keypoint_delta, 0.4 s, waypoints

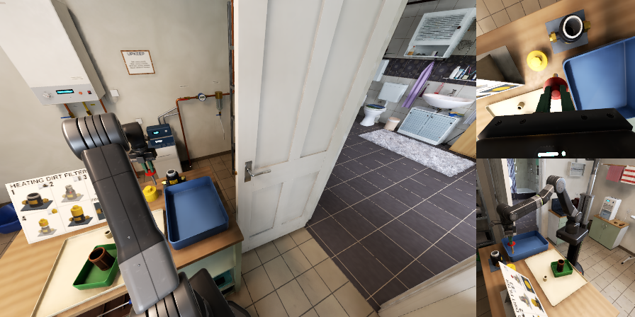R -469 537 651, 1 100 -1, 98 -1 18, 17. Base. Camera 779, 0 58 82, 100 0 0

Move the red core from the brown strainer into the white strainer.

R537501638507500502491500499 B500500500
